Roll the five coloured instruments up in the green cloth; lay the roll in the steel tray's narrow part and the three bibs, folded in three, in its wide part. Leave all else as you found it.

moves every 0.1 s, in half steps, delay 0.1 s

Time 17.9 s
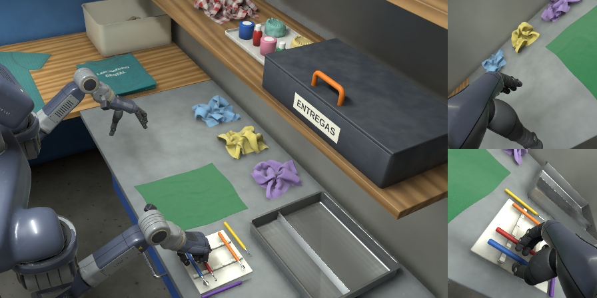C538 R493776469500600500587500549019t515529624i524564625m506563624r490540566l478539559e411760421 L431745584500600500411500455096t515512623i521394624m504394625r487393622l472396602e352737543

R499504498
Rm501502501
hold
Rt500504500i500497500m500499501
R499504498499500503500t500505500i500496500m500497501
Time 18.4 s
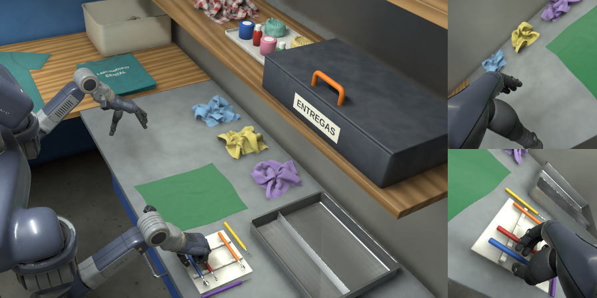C538 R493776469501600500587499549019t515529624i524564625m506563624r490540566l478539559e411760420 L431745584500600500411500455096t515512623i521394624m504394625r487393622l472396602e352737543

Ri500496500m500497501
R499504498t500504500i500496500m500496500
Rt500504500i500496500m500496500
Rt500504500i500496500m500497501
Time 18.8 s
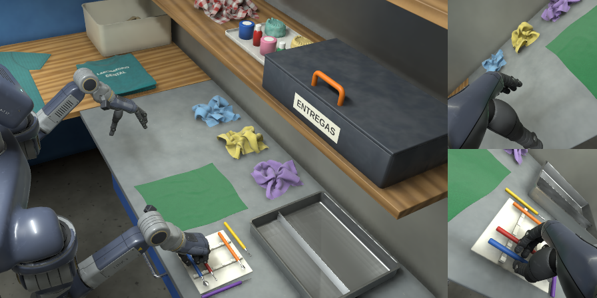C538 R493776469501600500587499549009t515535624i524560625m506558624r490540566l478539559e411760421 L431745584500600500411500455096t515512623i521394624m504394625r487393622l472396602e352737543

Rt500499500i500496500m500502501
hold
Rt500506498i499499499m500498499
Rt501513497i499498499m500496499r500500497l501500498
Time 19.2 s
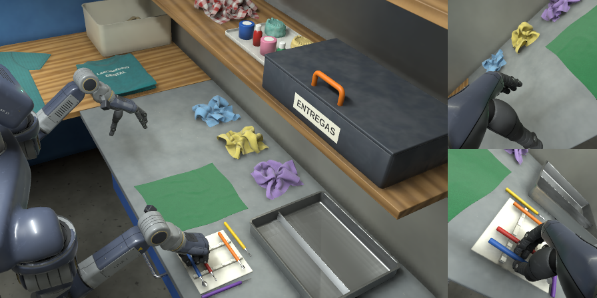C538 R493777469500600500587500549008t515534625i524556626m506557625r490540566l478539559e411760421 L431745584500600500411500455096t515512623i521394624m504394625r487393622l472396602e352737543

Rt501516495i499496498m500495498
Ri499495498m500495498r500500497l501501497
Rt501513496i499494498m500494497r500500497
Rt501512496r500500497l501500498
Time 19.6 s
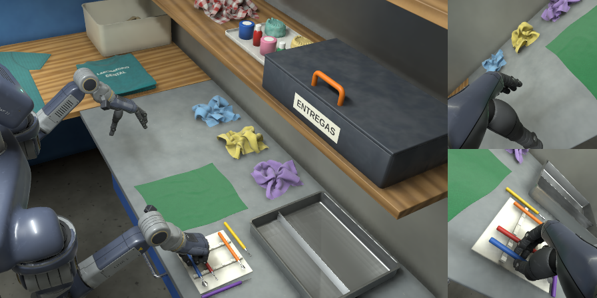C538 R493777469500600500587500549005t515537624i523557625m507556625r490540563l479540557e411760421 L431745584500600500411500455096t515512623i521394624m504394625r487393622l472396602e352737543

Rr500500497l500500498
R499498498
R499480498r500501497l500500498
R498462501
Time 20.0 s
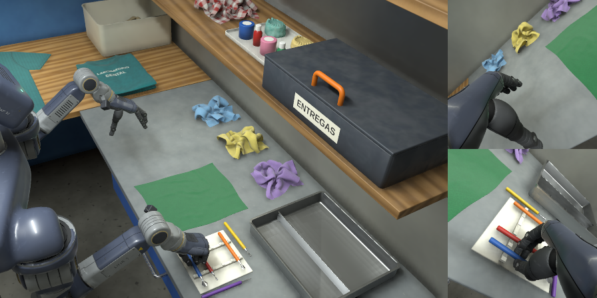C538 R493776469500600500587500549005t515537624i523557625m507556625r490540560l479540554e411760423 L431745584500600500411500455096t515512623i521394624m504394625r487393622l472396602e352737543

R491450519r500501497l500501498
R482450541e489468560
R476462558
R472478570m499494497r500501499l500501499
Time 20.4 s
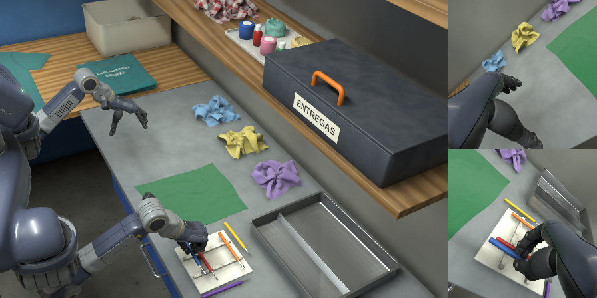C538 R491767474500600500587500549005t515537624i523557625m507556625r490541557l478541552e410756431 L431745584500600500411500455096t515512623i521394624m504394625r487393622l472396602e352737543

R472488575
R472494575
R472498575r499501499e486476527
R470500576502502499500e487474529
